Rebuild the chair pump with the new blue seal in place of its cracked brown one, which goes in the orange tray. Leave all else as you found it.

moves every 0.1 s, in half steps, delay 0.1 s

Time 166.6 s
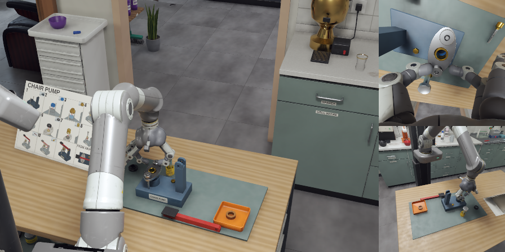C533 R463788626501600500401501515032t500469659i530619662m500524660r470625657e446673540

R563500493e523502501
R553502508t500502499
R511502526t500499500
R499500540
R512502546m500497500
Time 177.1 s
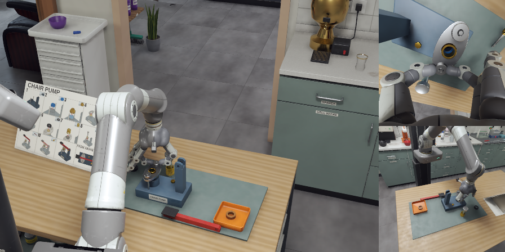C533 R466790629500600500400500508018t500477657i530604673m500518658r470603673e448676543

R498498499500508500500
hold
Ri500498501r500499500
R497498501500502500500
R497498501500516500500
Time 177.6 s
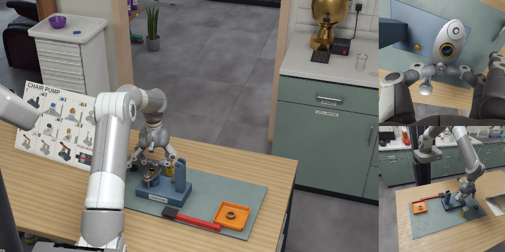C533 R466790629500600500401500512018t500477657i530606671m500518658r470598675e448676543

R497498501500530500500i500497502r500497501
R497498501500538500500
R497498501500540500500
R497498501500538500500i500500499r500498501
R497498501500536500500
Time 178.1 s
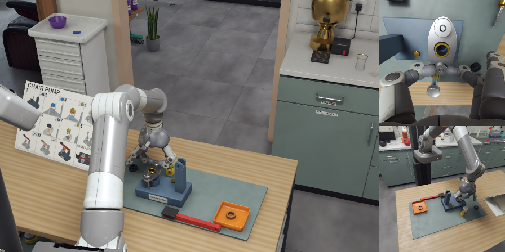C533 R466790629500600500409500541018t500477657i530603673m500518658r470596676e446677543

R497498501500522500500i500499500
Ri500495502
Ri500494503
hold
R497498501501504498500i500495502
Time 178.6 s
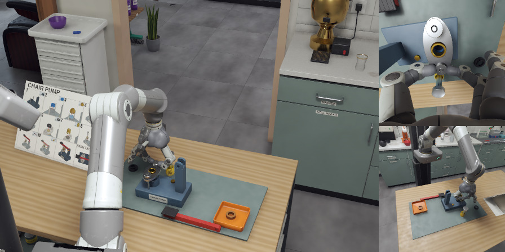C533 R466790629500600500415500552018t500477657i530598675m500518658r470594677e444677544

R499498502500518500500
R499498502500532500500
R499498502500538500500
R499498502500538500500e480504503
R499498502500538500500
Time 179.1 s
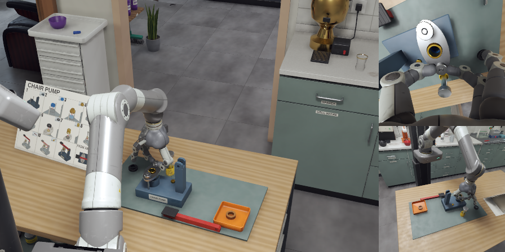C533 R466790629500600500430500571018t500477657i530594676m500518658r470594677e443678544

R499498502501536498500t500521488m500470481
R497498501500522500500
R497500501500510500500t500522487m500467478
hold
hold
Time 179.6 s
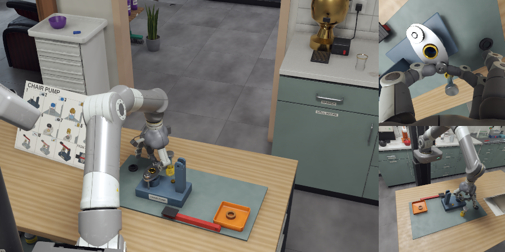C533 R467790630500600500446500584018t500477657i530594676m500519659r470594677e440678545

R494498498t500517491m500474485
R494496498t500506497m500490496
Rt500499500m500499500
Rt500498500m500501500
R496498499t500497499m500502499
R496494499500498500500t500497499m500503499
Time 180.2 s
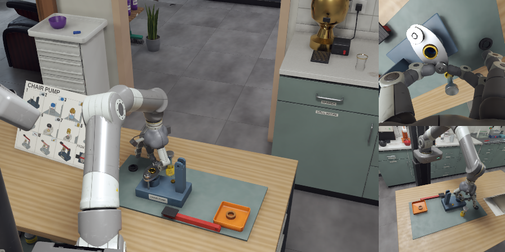C533 R466790629500600500446500584024t500474658i530594676m500521660r470594677e439678544

R498480495500488500500t500495500i500514493m500506500r500515492
R497466490500478500500i500517491r500520489
R495470485500472500500t500499501i500517490r500523485
R494482483498468499500i500516489r500515489
R494490483498468499500i500513490r500511492
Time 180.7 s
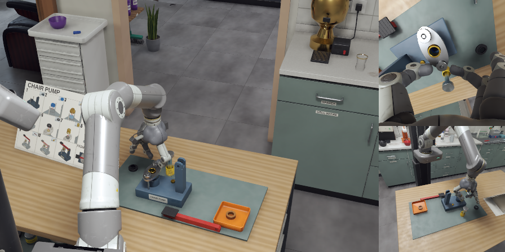C533 R465784627500600500432500573034t500470658i530611667m500527660r470616664e440673540

R494494483500468500500t500501500i500510492r500506495
R494496483500468500500r500504497
R494496483500466500500
R494498483500466500500i500502499
R494500483500468500500
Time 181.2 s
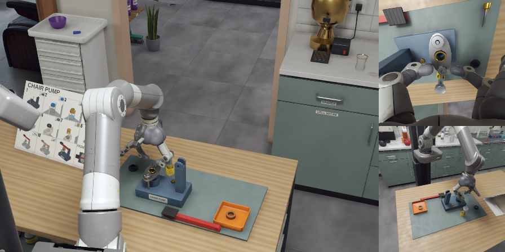C533 R463782622500600500412500547033t500471658i530624658m500527660r470625657e442668536

R494500483500468500500
R494502483498468499500
R494502483500466500500
R493502484500466500500
R494502483500468500500
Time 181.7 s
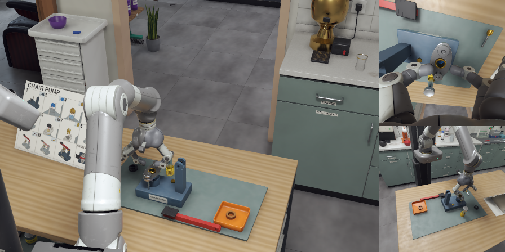C533 R461783618501600500402500520033t500471658i530625657m500527660r470625657e444666533

R494504483500468500500
R492506482500468500500
R494510483498468499500
R495518485497470501500
R494522489499474502500
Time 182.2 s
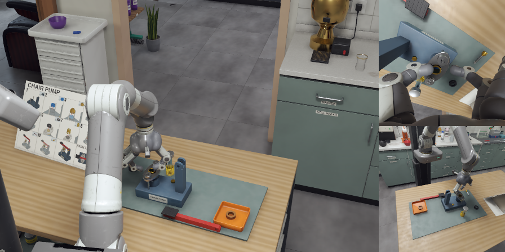C533 R459785613501600500401501485033t500471658i530625657m500527660r470625657e446663530

R497514492500486500500
hold
hold
R500500500
hold
hold
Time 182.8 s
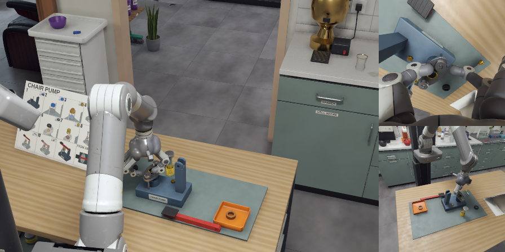C533 R459787611501600500403500476033t500471658i530625657m500527660r470625657e447663530

R503500499
hold
hold
hold
R500510500t500504500m500496500e494504504
R500520500t500505500m500495500e494508509
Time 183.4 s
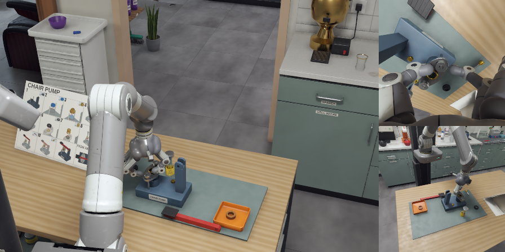C533 R459788611501600500403500476032t500471658i530625657m500526660r470625657e447664530

Re498506506
R500504500t500504500m500495500
Rt500498500m500495500
R498500499m500499500
Rt500507496i500497502m500488494r500498501
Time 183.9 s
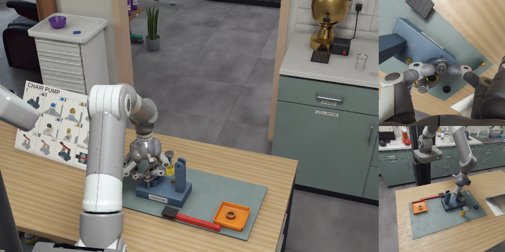C533 R459790611500600500403500476023t500474658i530625657m500521660r470625657e446664531

Rt500517491i500494505m500476485r500495504
Rt500523487i500493506m500469478r500493506
R500498500500502500500t500521488i500492506r500492506
R500498500500516500500t500522488i500492506m500468479r500492506
R499498502500532500500i500492506r500492506
